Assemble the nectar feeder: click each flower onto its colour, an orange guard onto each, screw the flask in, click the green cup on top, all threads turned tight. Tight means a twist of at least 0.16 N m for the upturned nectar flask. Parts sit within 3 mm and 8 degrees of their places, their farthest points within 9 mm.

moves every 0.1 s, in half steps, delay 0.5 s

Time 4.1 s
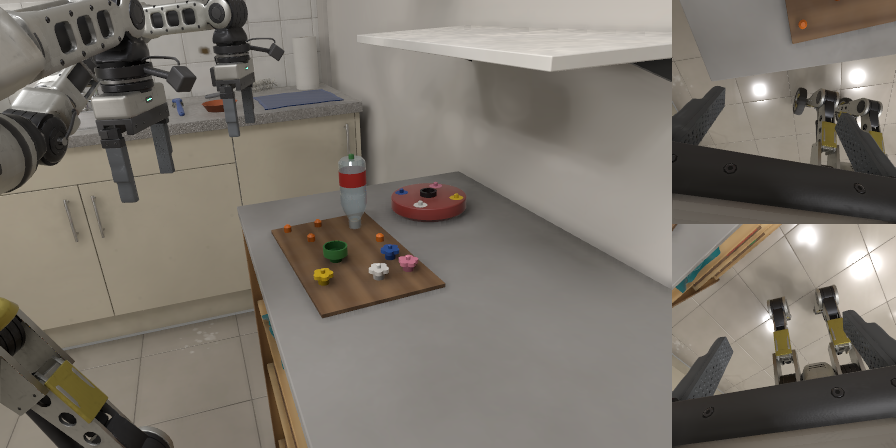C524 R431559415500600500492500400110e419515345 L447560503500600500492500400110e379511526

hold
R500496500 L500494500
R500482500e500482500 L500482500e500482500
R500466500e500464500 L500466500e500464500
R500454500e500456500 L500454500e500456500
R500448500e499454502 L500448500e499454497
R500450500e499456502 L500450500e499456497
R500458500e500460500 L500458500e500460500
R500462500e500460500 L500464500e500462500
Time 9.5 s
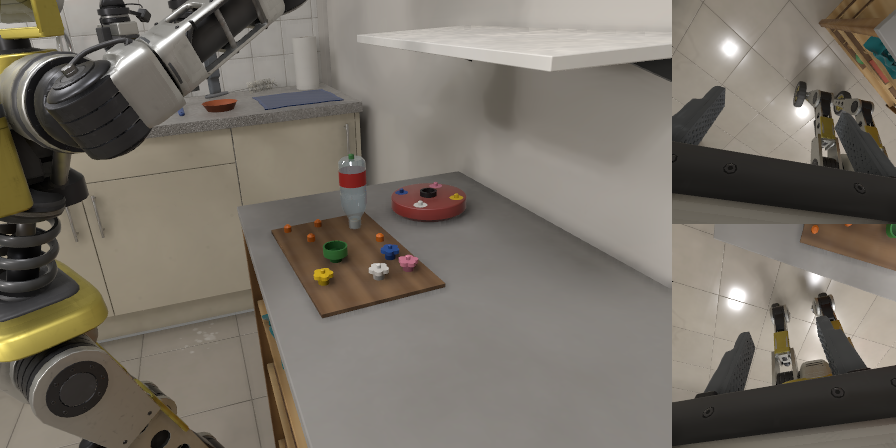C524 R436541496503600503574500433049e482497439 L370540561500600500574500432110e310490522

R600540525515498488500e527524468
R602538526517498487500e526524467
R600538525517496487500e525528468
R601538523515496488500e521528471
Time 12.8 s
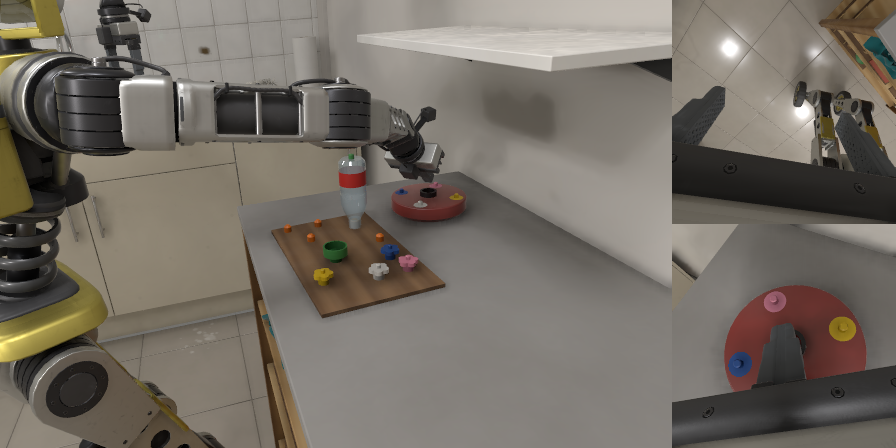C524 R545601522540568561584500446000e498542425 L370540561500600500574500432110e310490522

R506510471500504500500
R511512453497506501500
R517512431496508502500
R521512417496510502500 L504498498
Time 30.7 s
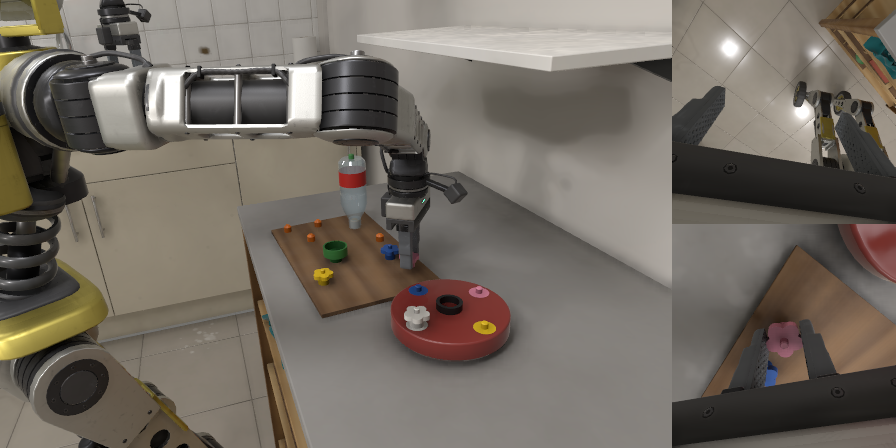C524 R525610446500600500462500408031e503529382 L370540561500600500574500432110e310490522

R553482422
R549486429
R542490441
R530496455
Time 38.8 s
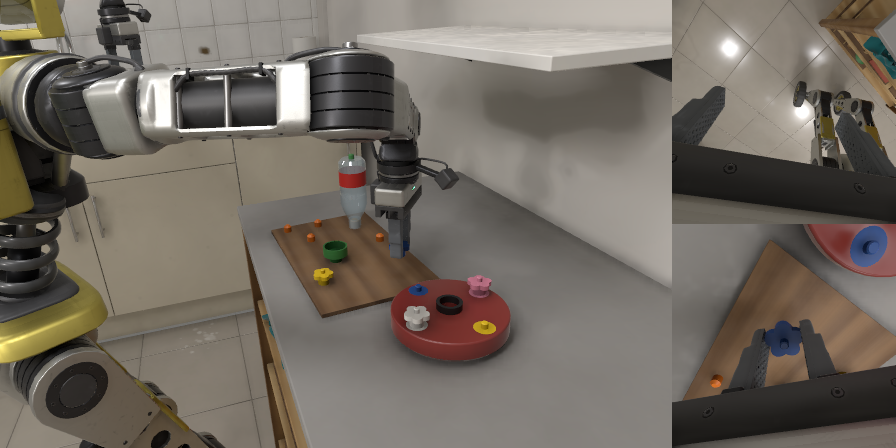C524 R520603440500600500462500408031e502527376 L370540561500600500574500432110e310490522

R504504479
R503506492
hold
hold
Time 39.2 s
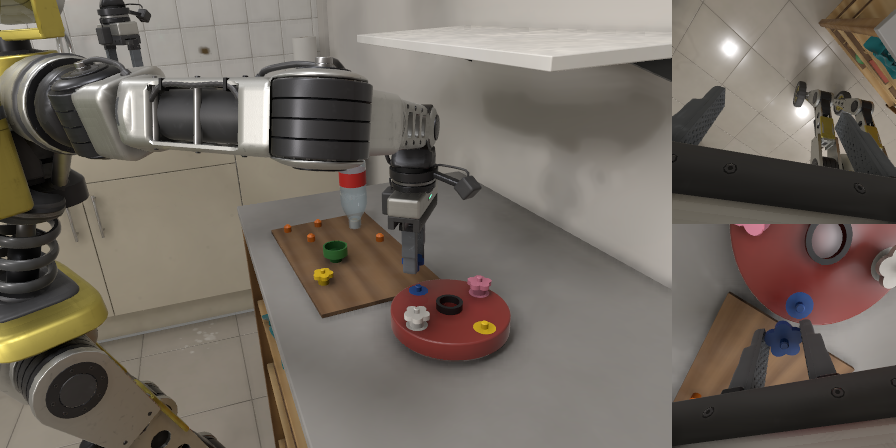C524 R524601421500600500462500408031e494529358 L370540561500600500574500432110e310490522

R500500500
hold
hold
R500504500
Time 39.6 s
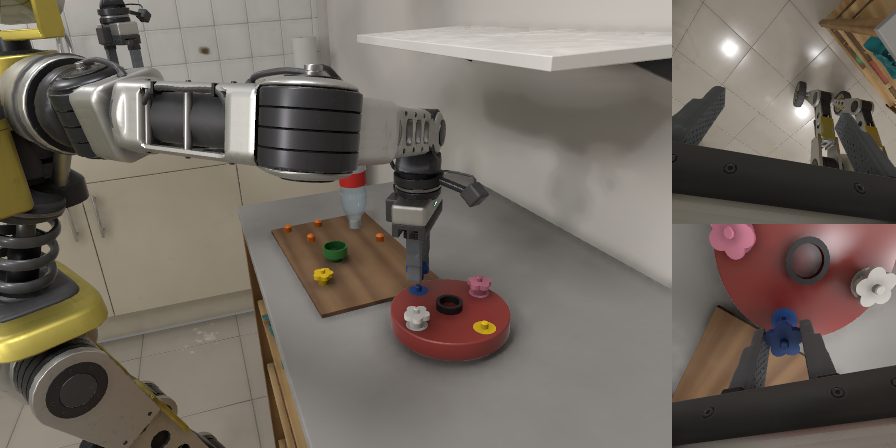C524 R524602418500600500462500408031e493529356 L370540561500600500574500432110e310490522

R500506500
R500510500
R501514498
R501516498
R500518500
R500520500
R500522500
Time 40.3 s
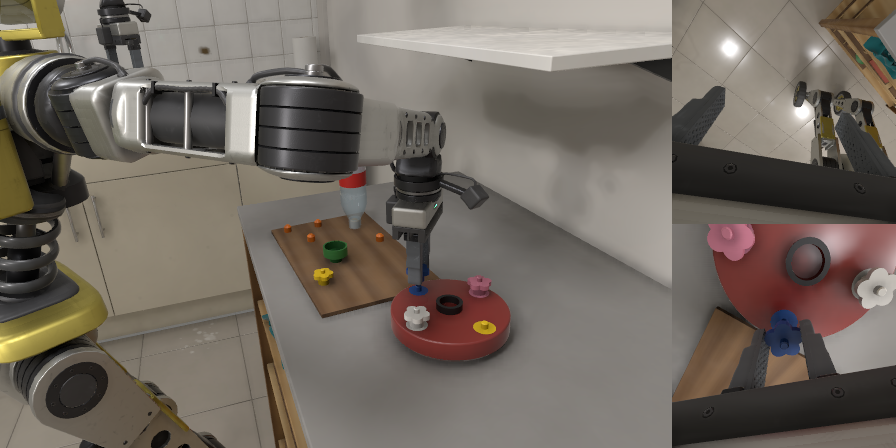C524 R524603418500600500462500408031e493529356 L370540561500600500574500432110e310490522

R500524500
R500522500
R498522499
hold
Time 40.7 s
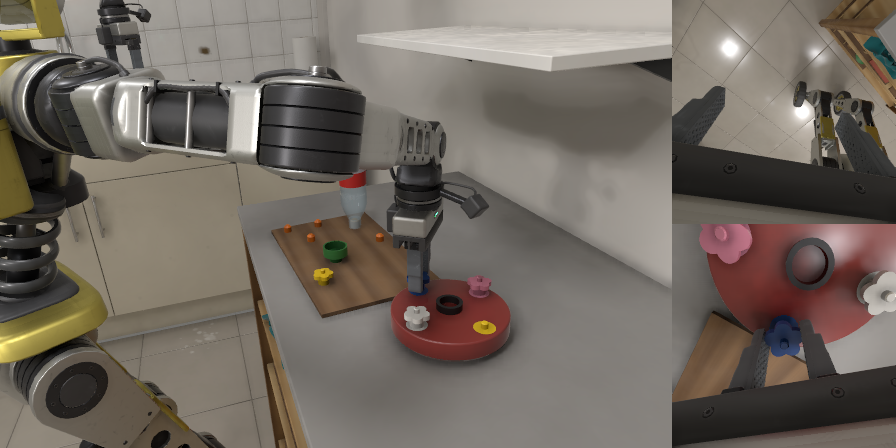C524 R525606418500600500462500408031e493530357 L370540561500600500574500432110e310490522

hold
R498512499
R498502499500500500516
R498500499
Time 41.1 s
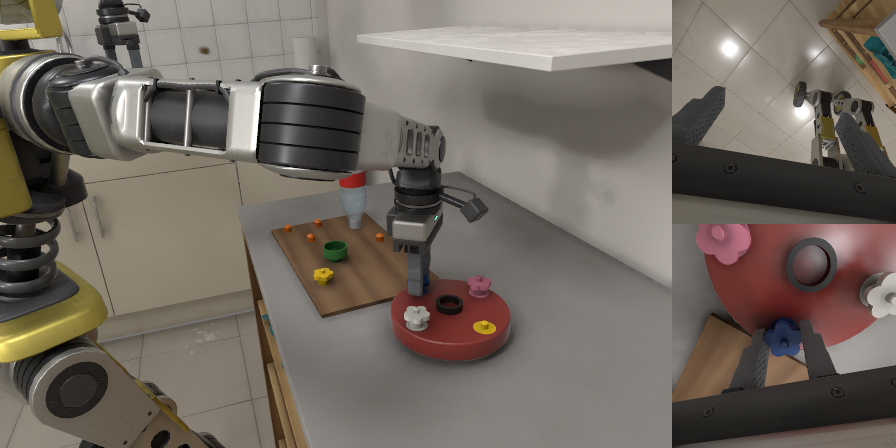C524 R525607418500600500462500408031e494530357 L370540561500600500574500432110e310490522

hold
hold
hold
R502494501
R499488502
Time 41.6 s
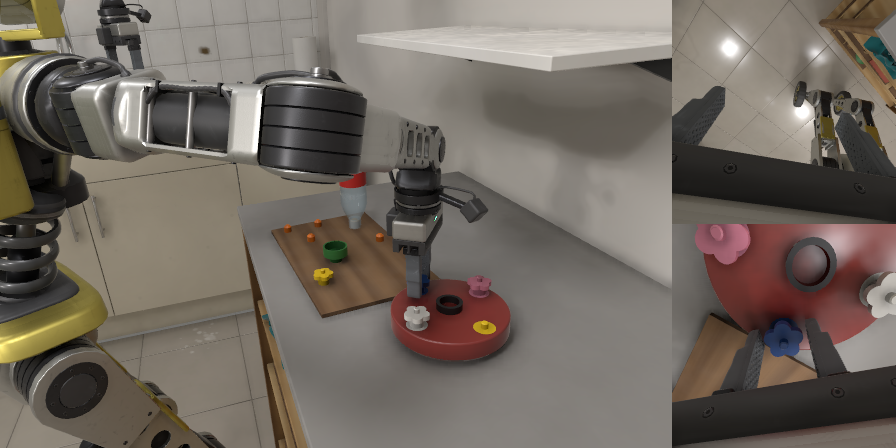C524 R525607418500600500462500408047e493530357 L370540561500600500574500432110e310490522

R495484504
R486482508500500500503
R473480514
R460482522e501492503
R444490533e505492508
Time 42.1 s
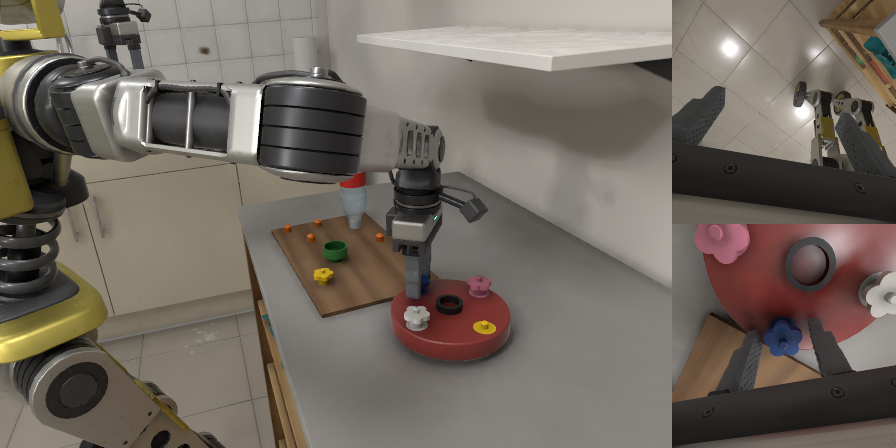C524 R525606418500600500462500408047e493530356 L370540561500600500574500432110e310490522

R430498541e508494517
R419506546e513496525
R415508548e518494535
R420510544e521494542
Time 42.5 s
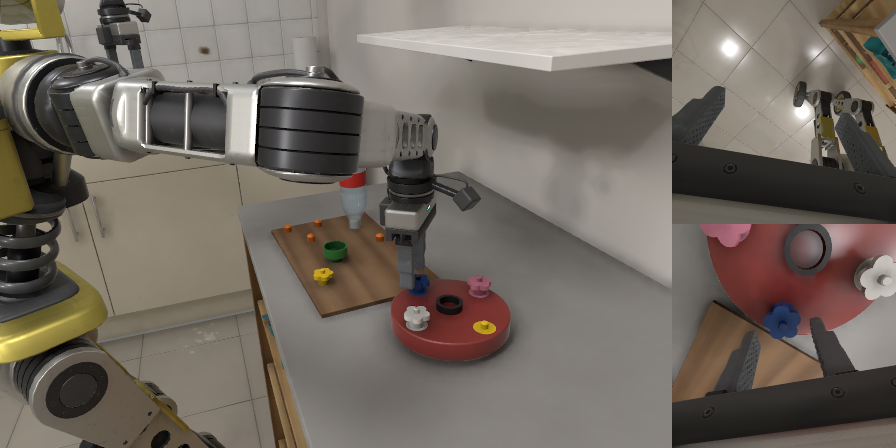C524 R520602420500600500462500408050e493529356 L370540561500600500574500432110e310490522

R425512540
R439512533
R454512525
R471510517
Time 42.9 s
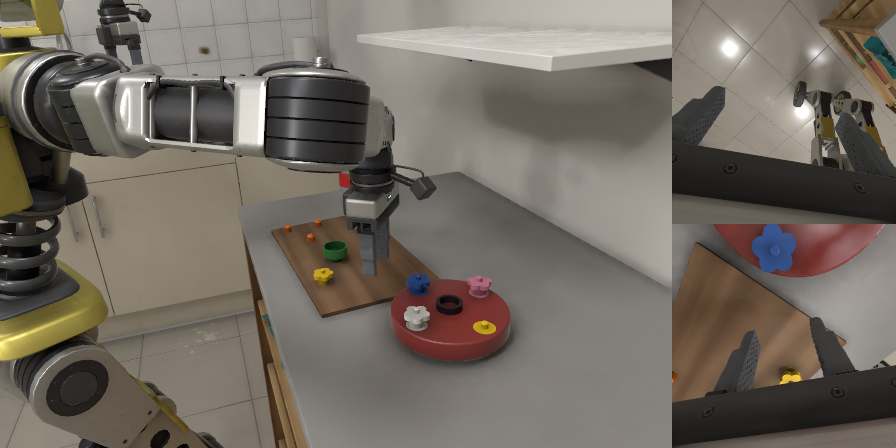C524 R504602429501600500462500408050e496528362 L370540561500600500574500432110e310490522

R484508511
R494504506
hold
hold
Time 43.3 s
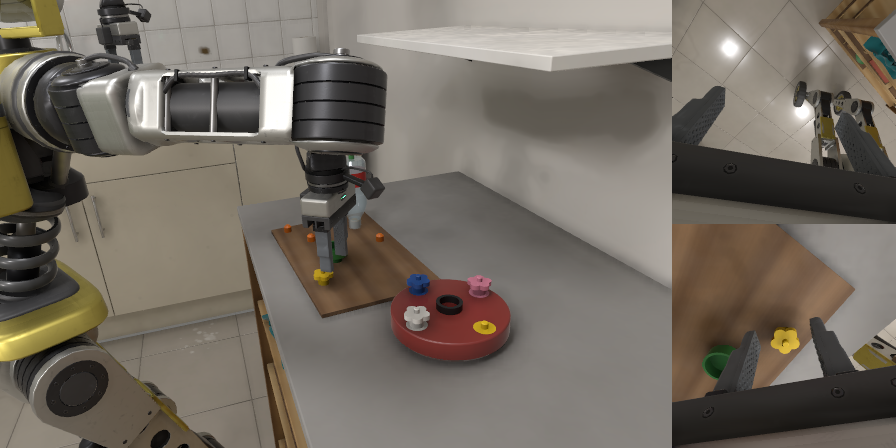C524 R490604437501600500462500408050e500527371 L370540561500600500574500432110e310490522

R501504498
R501510498
R501520498
R500526500
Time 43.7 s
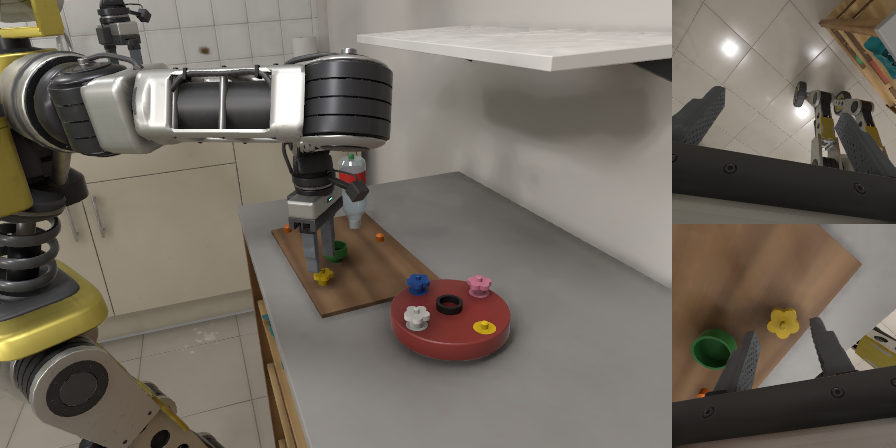C524 R486606440500600500462500408050e501528373 L370540561500600500574500432110e310490522

R500526500
R500524500
R502518501
R502512501
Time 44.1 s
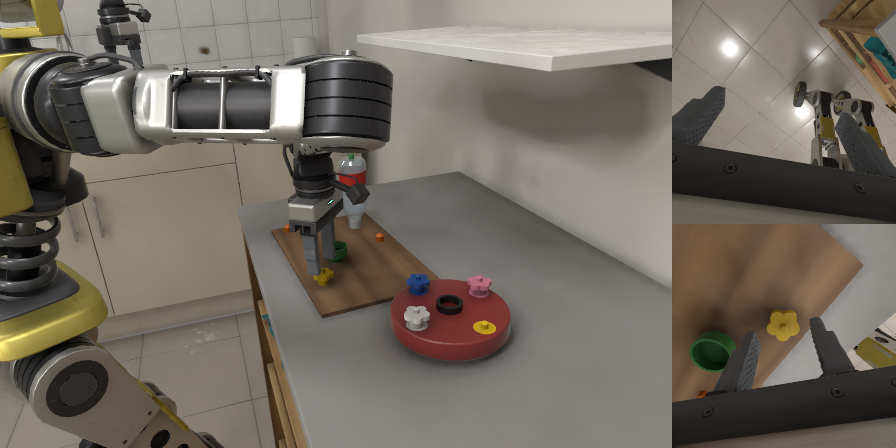C524 R486608439500600500462500408050e501528373 L370540561500600500574500432110e310490522

hold
hold
R500500500500500500460
R500500500500500500460
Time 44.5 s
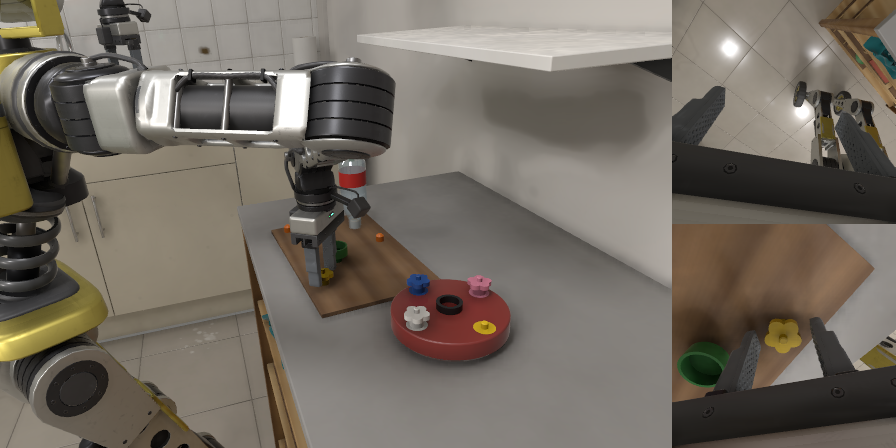C524 R486613439500600500462500408050e502530375 L370540561500600500574500432110e310490522

R500500500500500500460
R500500500500500500490
R500498500500500500490
R500494500500500500490
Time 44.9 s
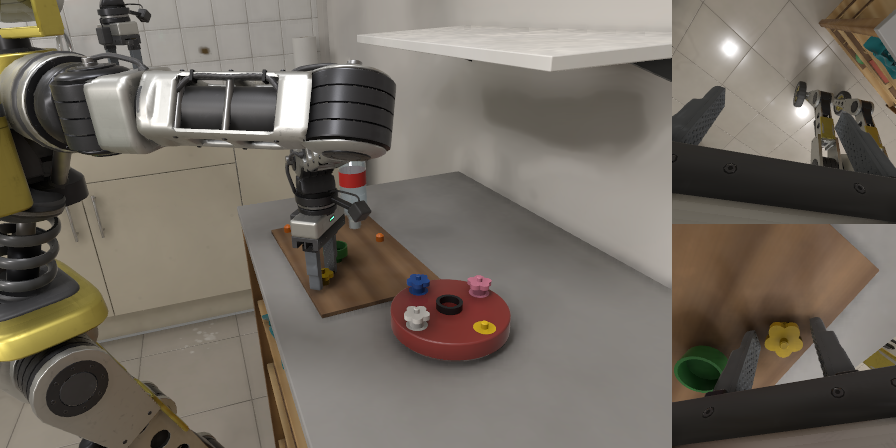C524 R487614439500600500462500408049e502530375 L370540561500600500574500432110e310490522

R501486498
R510478492
R520474484
R532470471
R550468458
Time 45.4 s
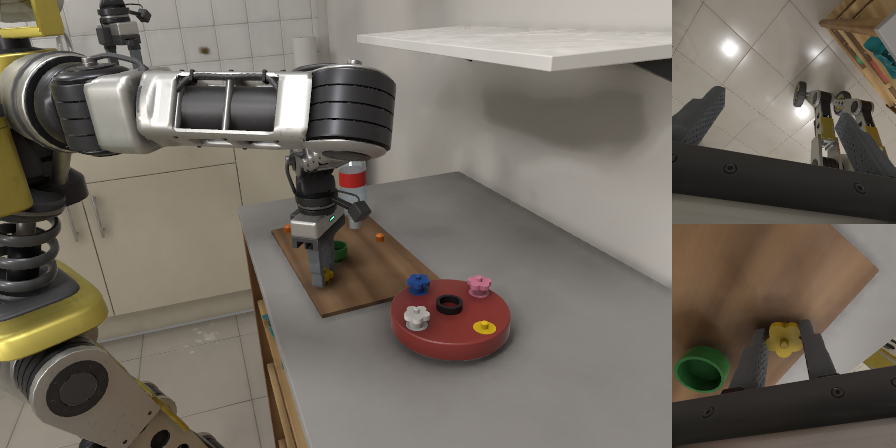C524 R487614439500600500462500408031e502530375 L370540561500600500574500432110e310490522

R566470444
R575474436
R581478431
R584482430
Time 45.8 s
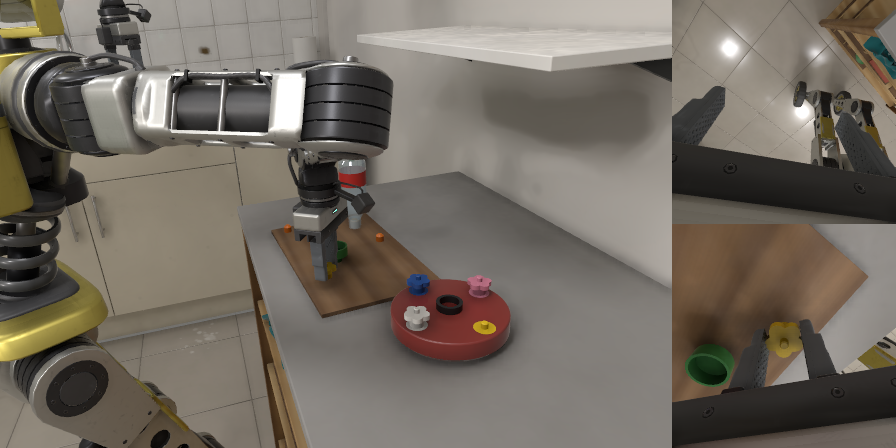C524 R490609437500600500462500408031e499529368 L370540561500600500574500432110e310490522

R584486430
R584490430
R584494430
R584498430
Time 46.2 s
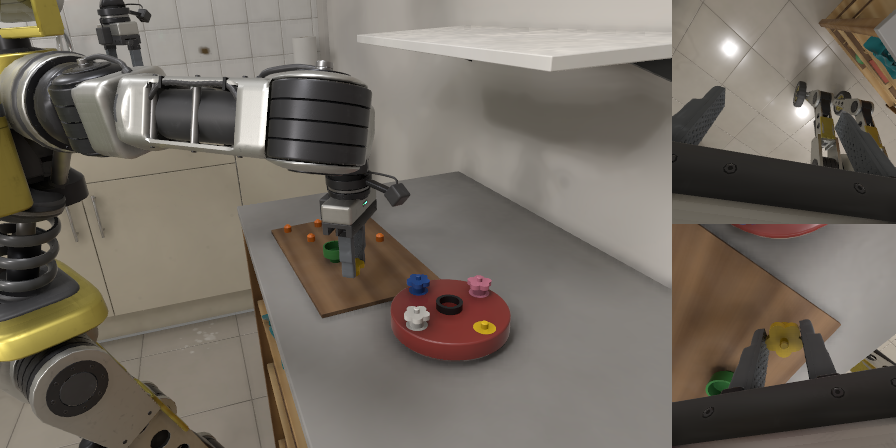C524 R504602424500600500462500408031e492529354 L370540561500600500574500432110e310490522

R578502436
R569506442
R554506456
R538506470
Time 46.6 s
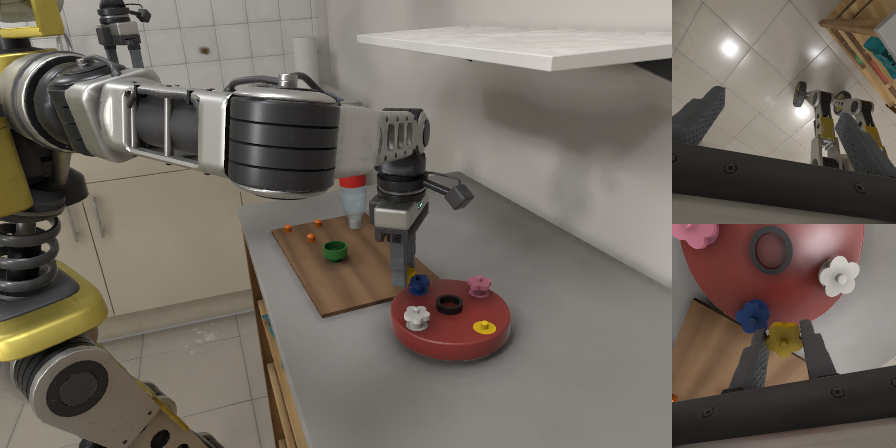C524 R523600409500600500462500408031e487530348 L370540561500600500574500432110e310490522

R522508483
R510508492
hold
hold
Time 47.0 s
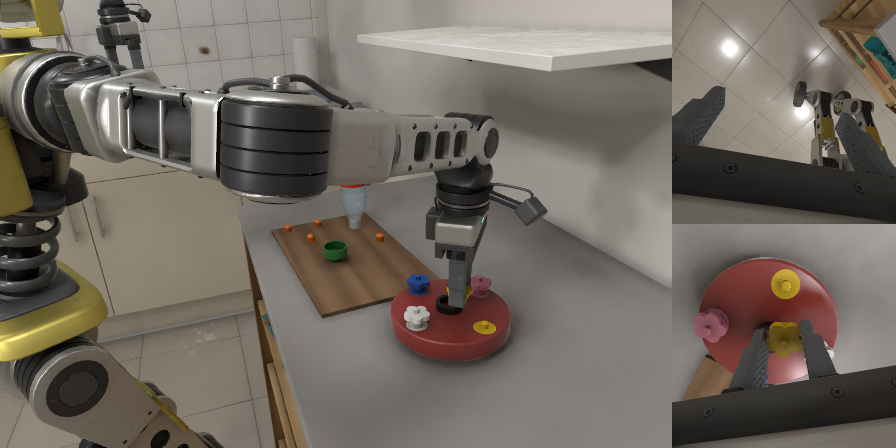C524 R539600395500600500462500408031e487530348 L370540561500600500574500432110e310490522

hold
R500504500
R500508500
R500510500
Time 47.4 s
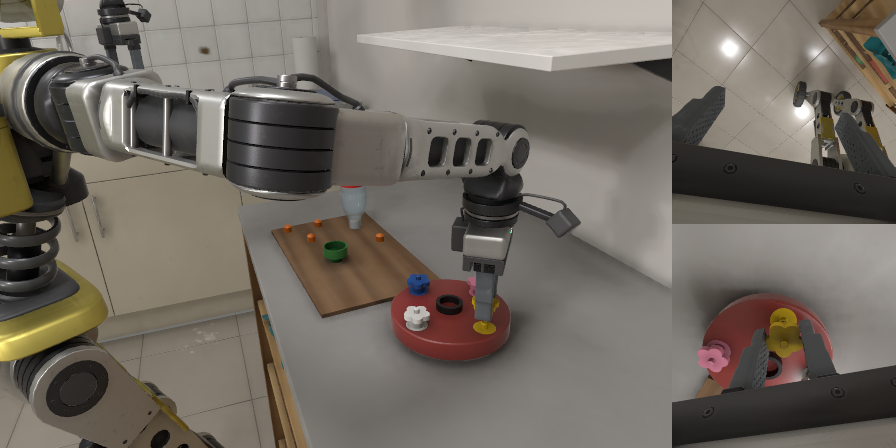C524 R543602392500600500462500408031e488530349 L370540561500600500574500432110e310490522

R501512503
R501516503
R500518500
R498520499
R498524499
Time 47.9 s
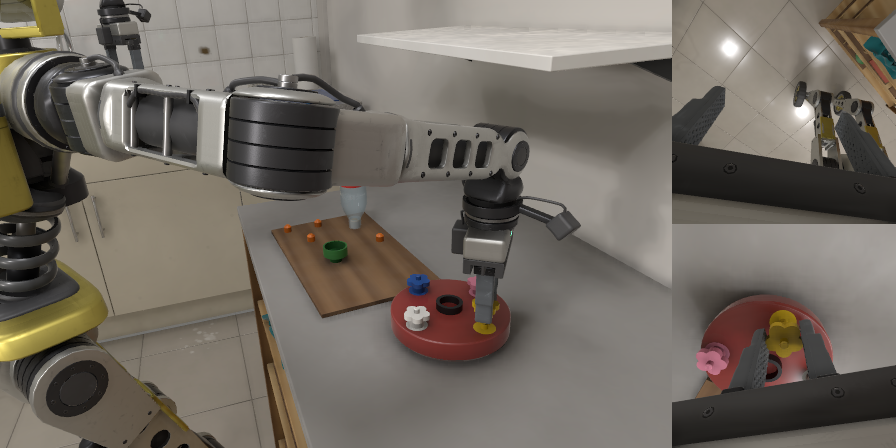C524 R543603392500600500462500408031e488530349 L370540561500600500574500432110e310490522

R498526499
R498522499
R498524499
hold
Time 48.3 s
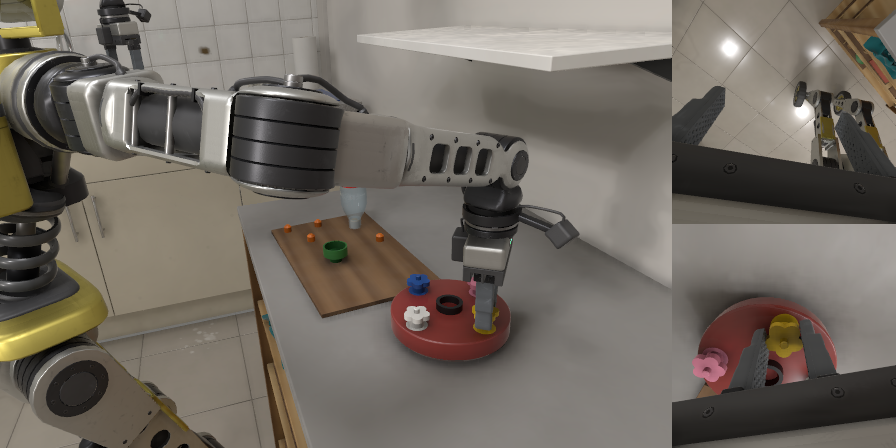C524 R543605392500600500462500408032e489530350 L370540561500600500574500432110e310490522

hold
R498512499
R498502499501500503516
R498500499
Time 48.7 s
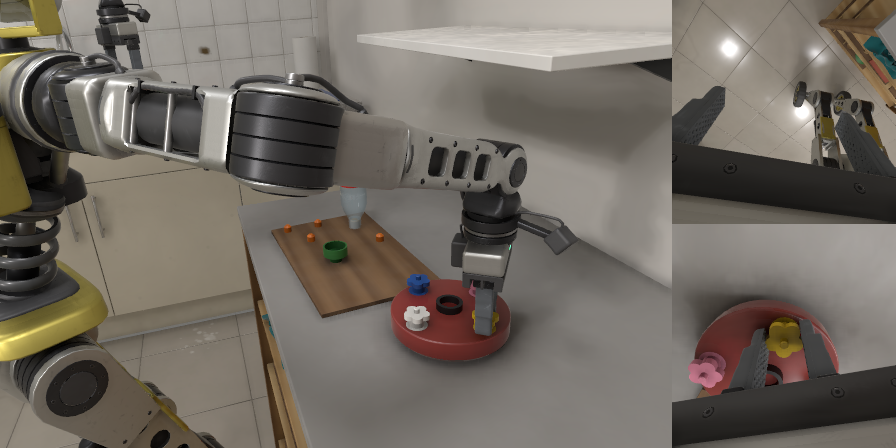C524 R543607392501600500462500408031e489530350 L370540561500600500574500432110e310490522

hold
hold
hold
R502494501
R499486502
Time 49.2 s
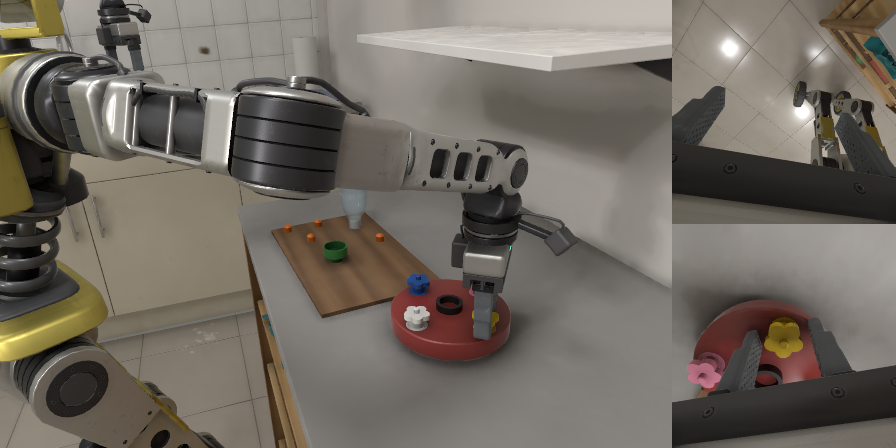C524 R543607392500600500462500408047e489530350 L370540561500600500574500432110e310490522

R492478505500502500500
R485472509502504501488
R475466522503506502500
R463464536504508505495
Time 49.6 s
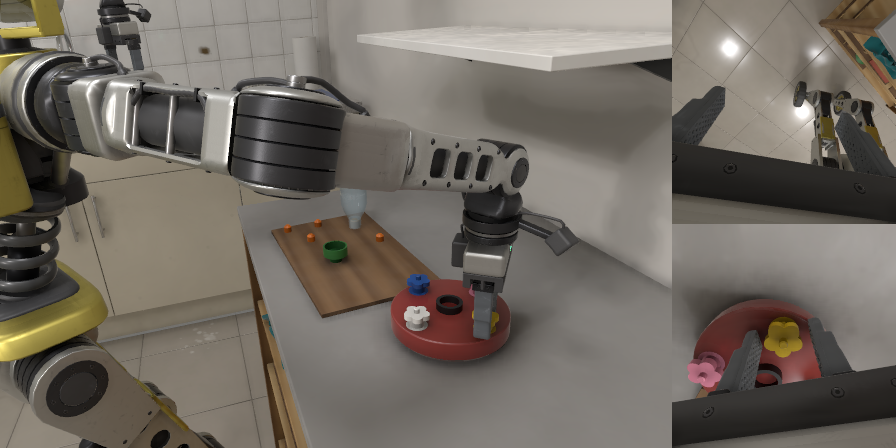C524 R543607392500600500462500408047e489530350 L370540561500600500574500432110e310490522

R454470554505512508500
R451478571505514510500
R454486585508514510500
R459494592508516510500
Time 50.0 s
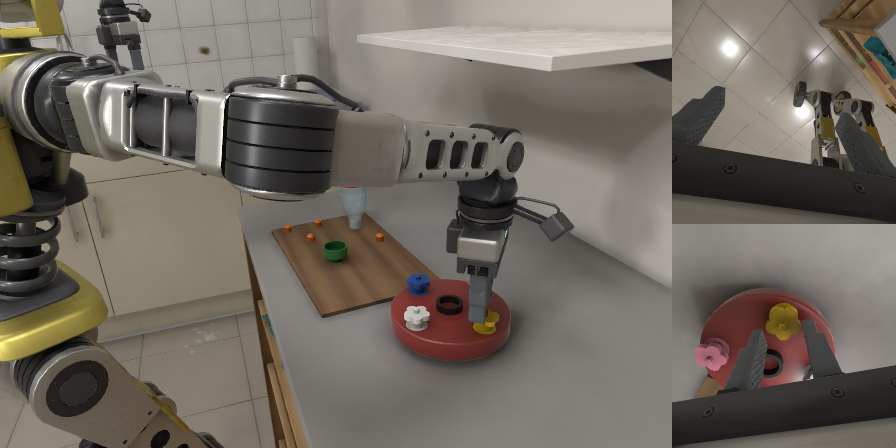C524 R540601394499600501459501409035e487530348 L370540561500600500574500432110e310490522

R462498599508516510500
R464502603508516510500
R469506603508516510500e537494558
R473508603510518511500e532492565 Le500496500
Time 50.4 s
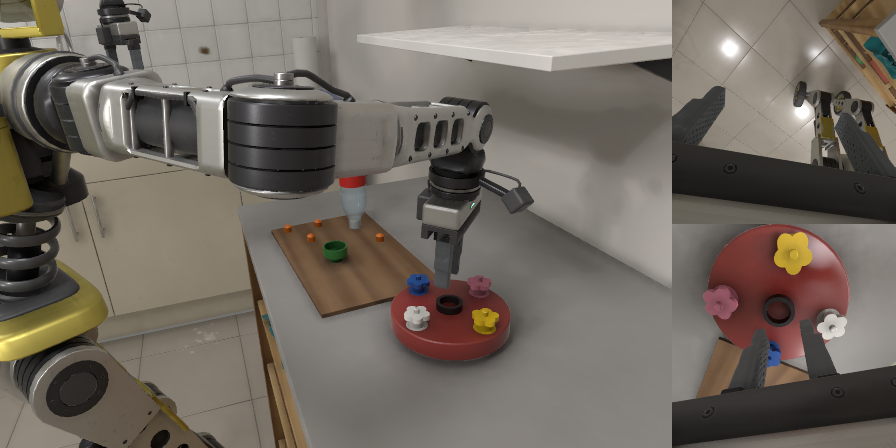C524 R531596407494600505452502413032e488530349 L370540561500600500574500432110e310490522

R477510604510518511500
R479516605508516510500
R481518606508516510500
R482518604508516510500
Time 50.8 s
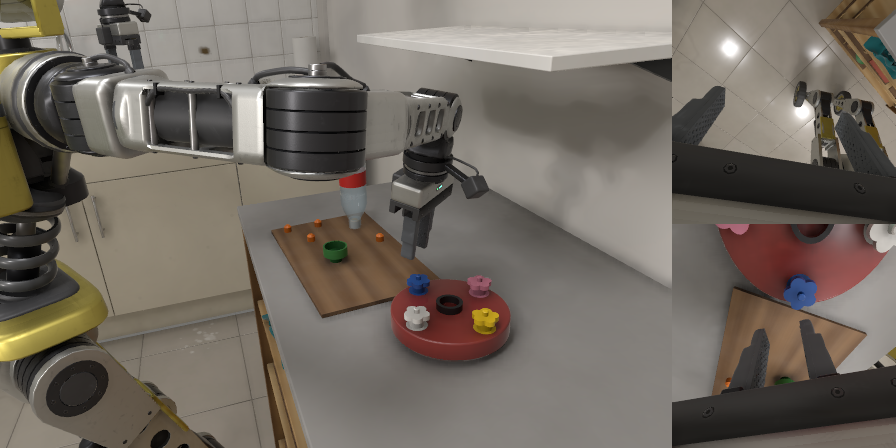C524 R522596431487598513440502420032e496529361 L370540561500600500574500432110e310489522

R483518598508516510500
R485518592507514507500e509508569
R487518577506512506500
R492516559506510506500
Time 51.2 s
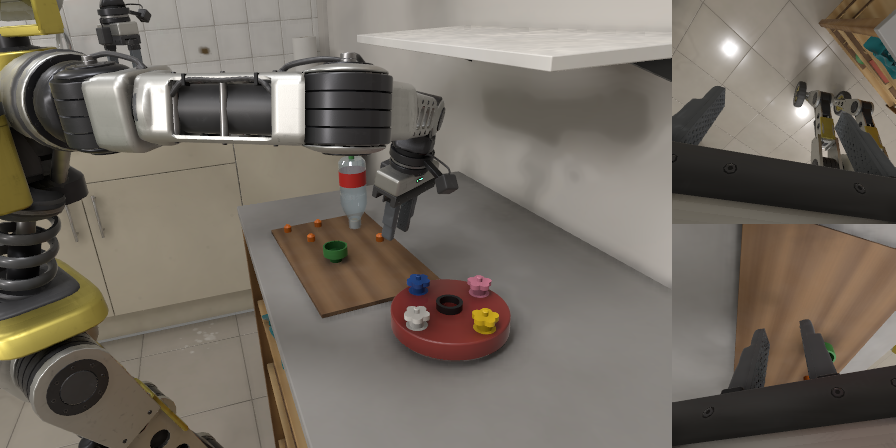C524 R517599454481596521430502429032e502530377 L370540561500600500574500432110e310489522

R494512536
R497510520502502501500
R499504509
hold
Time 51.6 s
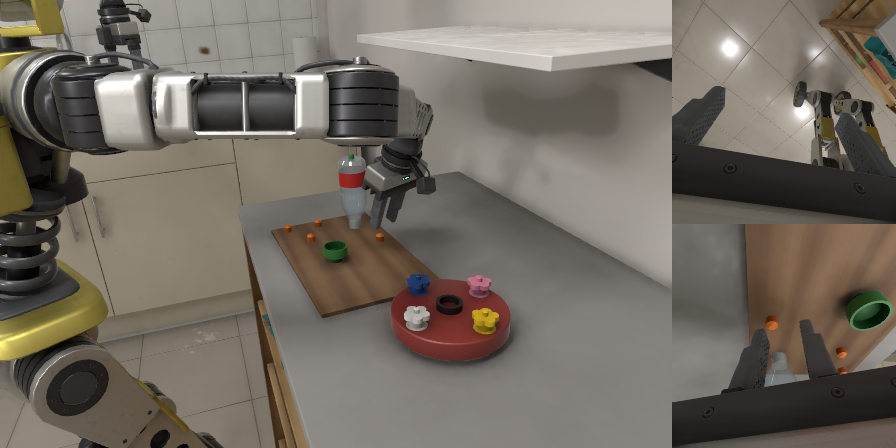C524 R514603474478594527422500437032e505532393 L370540561500600500574500432110e310489522

hold
hold
hold
R500506500
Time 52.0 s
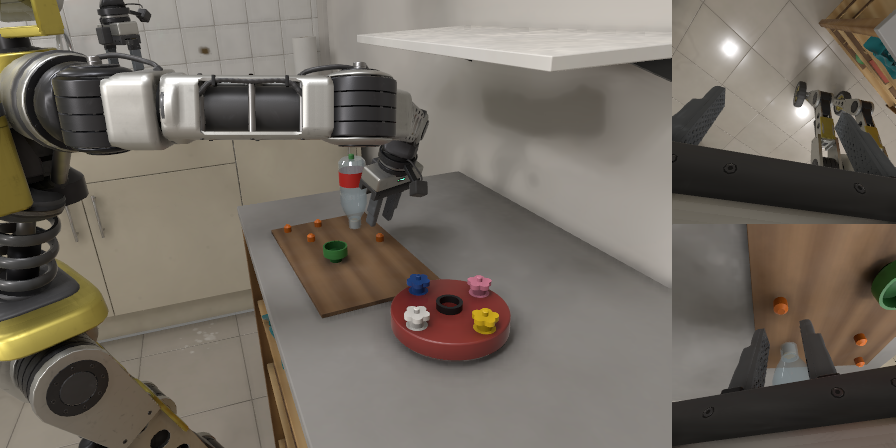C524 R513605480477593529421500439032e504534398 L370540561500600500574500432110e310489522

R498512499
R498522499
R498528499
R500532500
R500528500
R500520500
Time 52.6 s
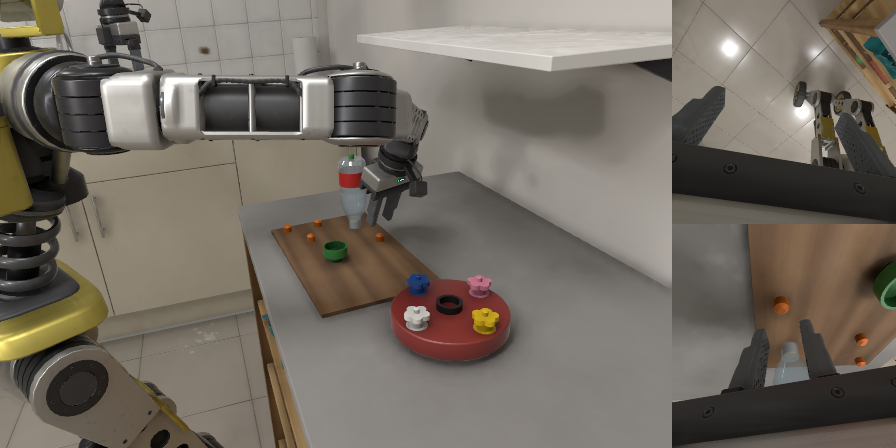C524 R513606480477593530421500439032e504534398 L370540561500600500574500432110e310489522

R500512500
hold
R500502500
R500500500500500500468
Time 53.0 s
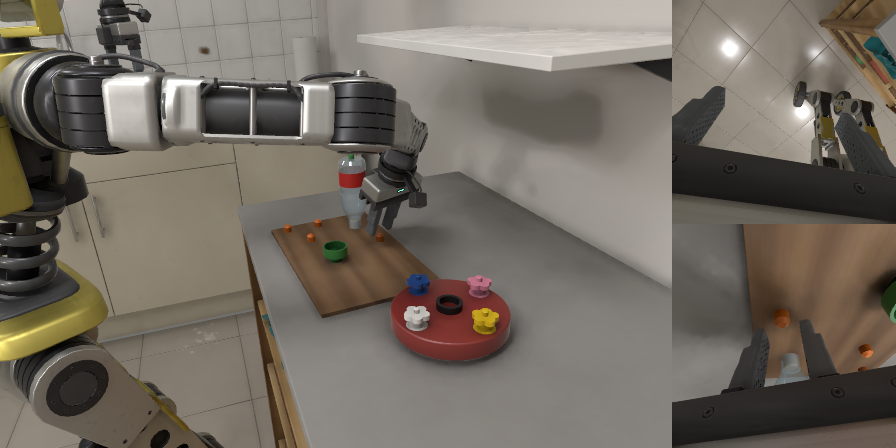C524 R513612480477593529421500439032e504537399 L370540561500600500574500432110e310489522

hold
hold
hold
hold
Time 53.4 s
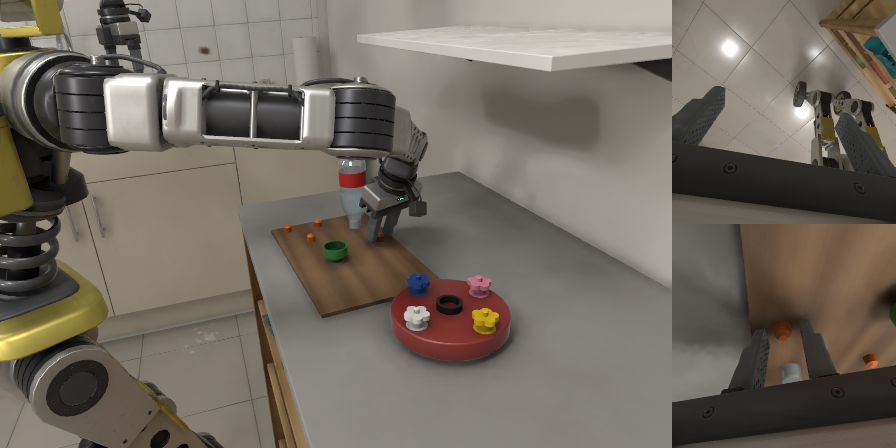C524 R513614480477593529421500439032e504538399 L370540561500600500574500432110e310489522

R500494500
R501488498
R504480490
R506476480
R513472464
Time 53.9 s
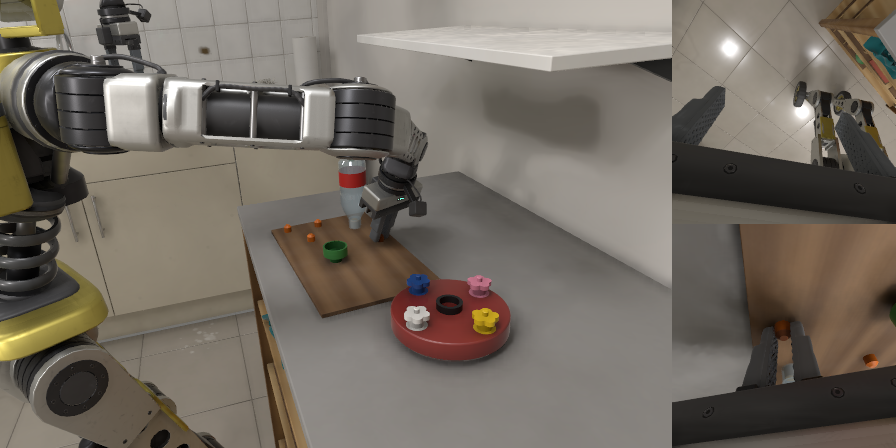C524 R513614480477593529421500439015e504538399 L370540561500600500574500432110e310489522

R520472446
R525478426
R530482410
R533484403
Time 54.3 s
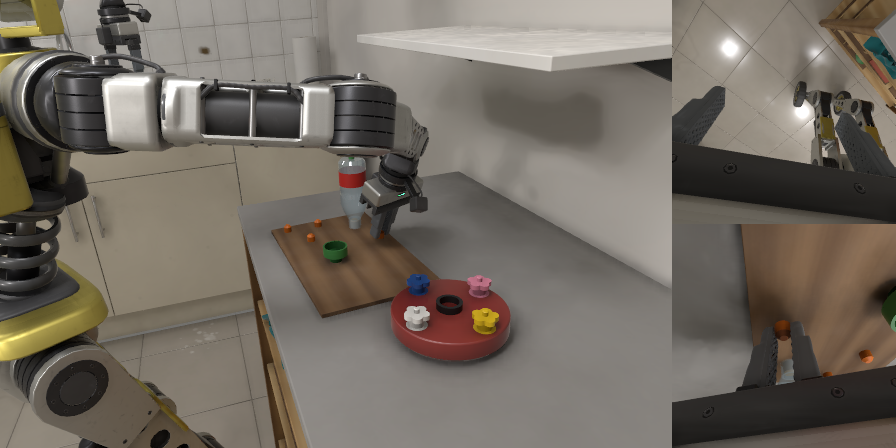C524 R513610477477593530421500439015e504536396 L370540561500600500574500432110e310489522

R533486403
R534486401
R534486401
R534488401
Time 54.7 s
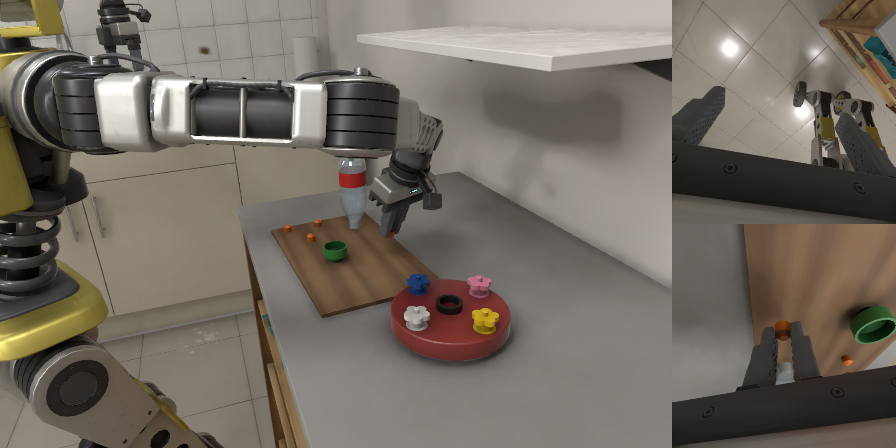C524 R519605462477593530421500439015e503534382 L370540561500600500574500432110e310489522

R534488401
R534486401
R534486401
R534488401
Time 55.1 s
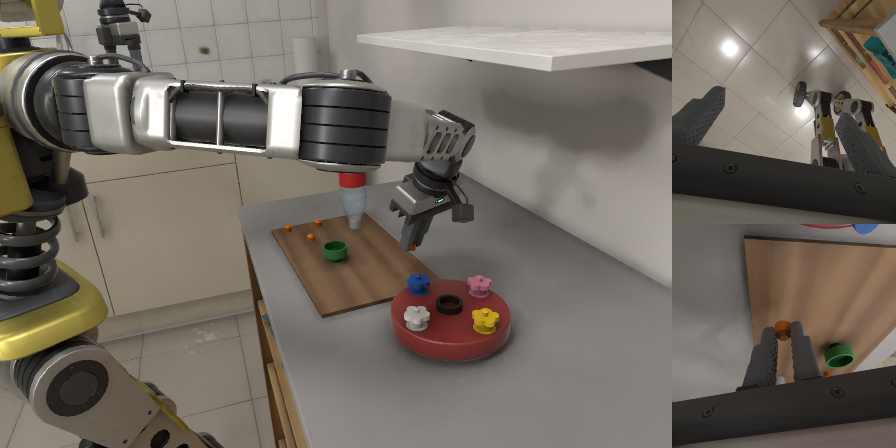C524 R526602440477593530421500439015e499532367 L370540561500600500574500432110e310489522

R534488404
R531490413
R526496424
R521500440
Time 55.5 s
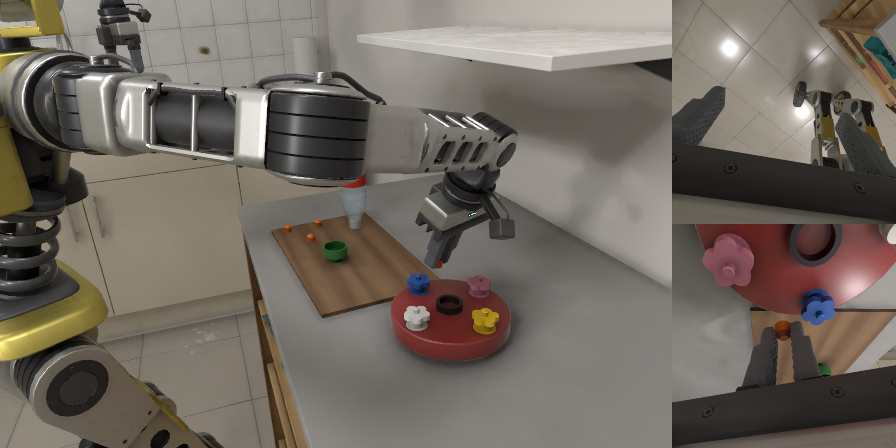C524 R534599418477593530421500439015e493531356 L370540561500600500574500432110e310489522

R515502457
R508504476
R503506492
R501504498
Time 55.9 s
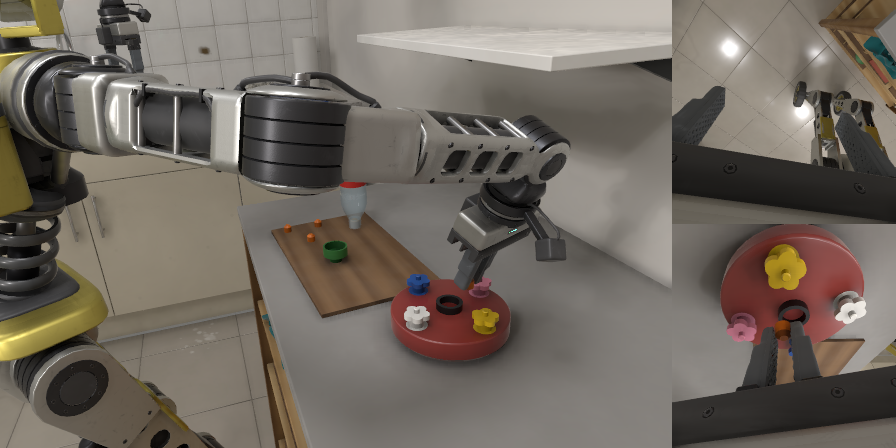C524 R540597399477593530421500439015e490530351 L370540561500600500574500432110e310489522

hold
hold
hold
R501504503
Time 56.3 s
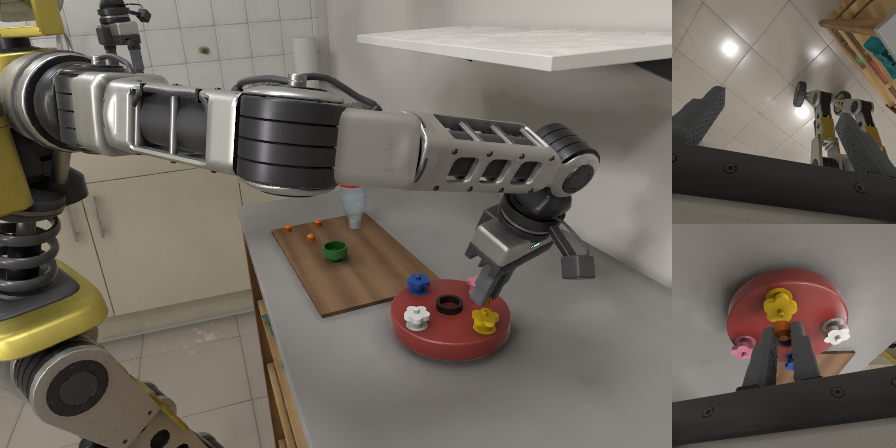C524 R542597393477593530421500439015e490530351 L370540561500600500574500432110e310489522

R502506501
R500510500
R500512500
R500516500
R501518498
R501522498
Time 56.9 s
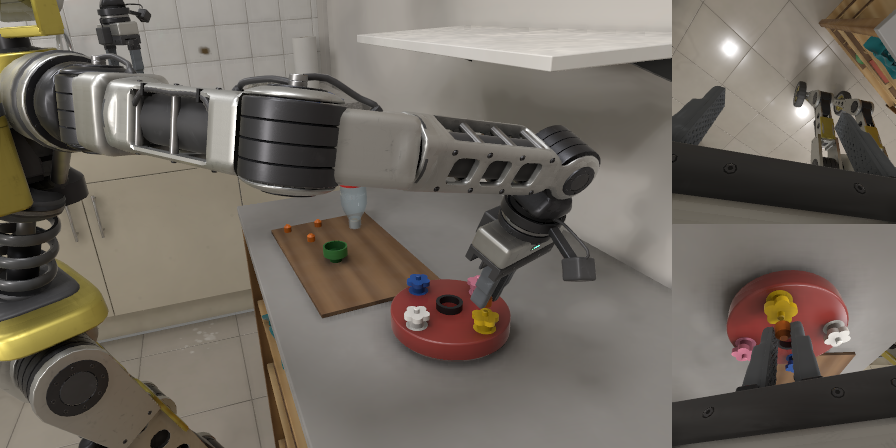C524 R542598393477593530421500439015e490530351 L370540561500600500574500432110e310489522

R500524500
R500526500
R500530500
R500530500
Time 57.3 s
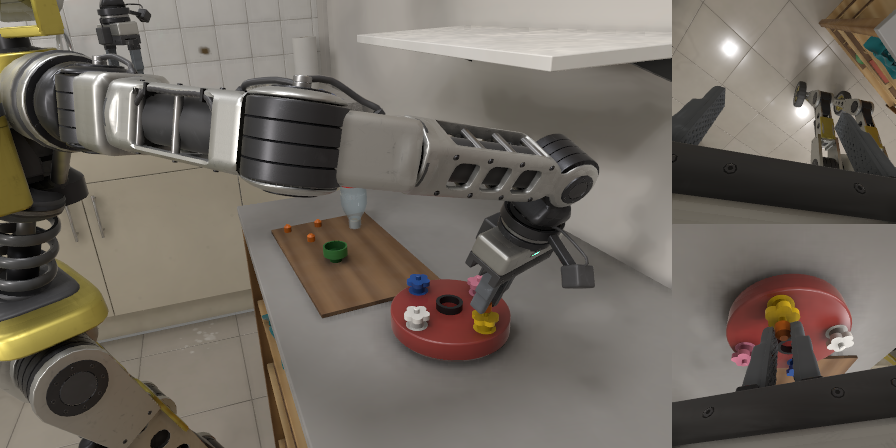C524 R543601393477593530421500439015e490531352 L370540561500600500574500432110e310489522

hold
hold
hold
R498514499
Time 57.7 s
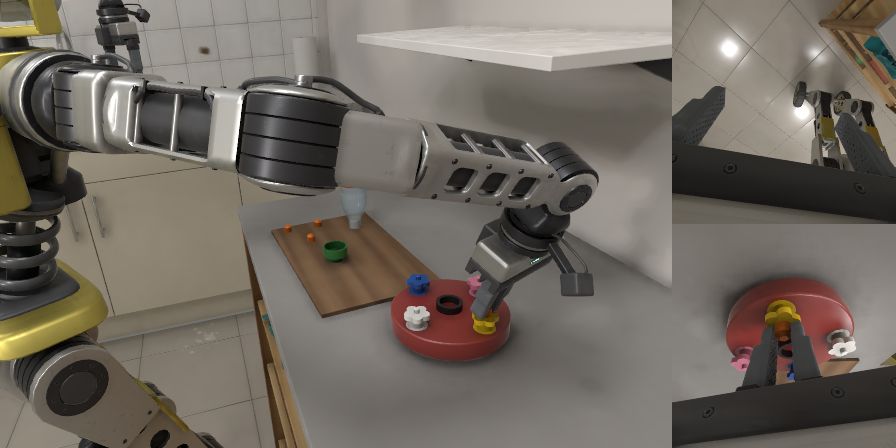C524 R543602393477592531421501439016e491531353 L370540561500600500574500432110e310489522

R499504497498500499510
R498502499498500499508
R500500500
hold
hold
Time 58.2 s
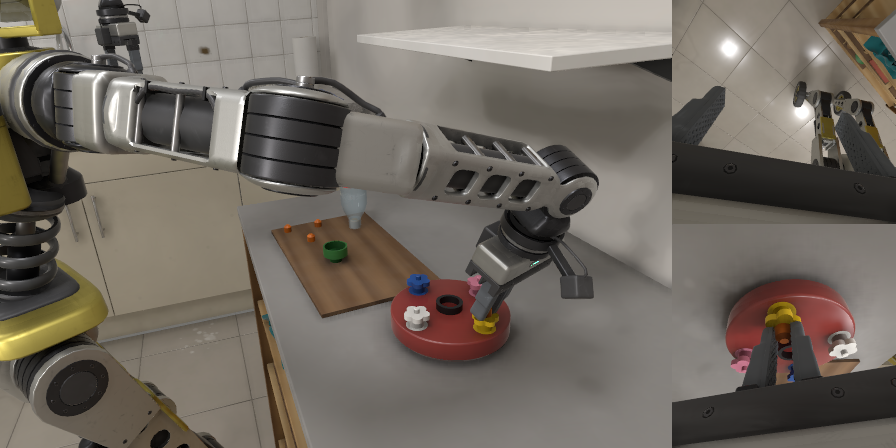C524 R543603393477592531421501439015e491531353 L369540561500600500574500432110e310489522

R501490498
R502478497
R502476497493500496500
R502484497486500489500
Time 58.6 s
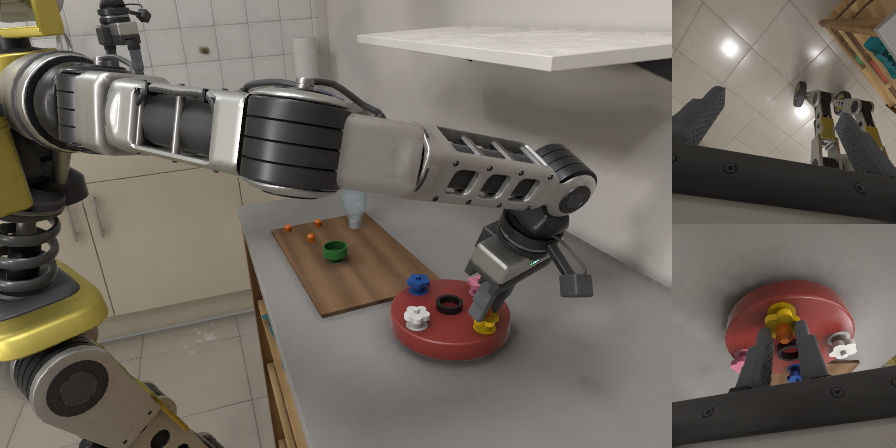C524 R543603393478593530421500439023e490531352 L370540561500600500574500432110e310489522

R501492498482500487500
R500498500482500487500
R502500501489500491500
hold
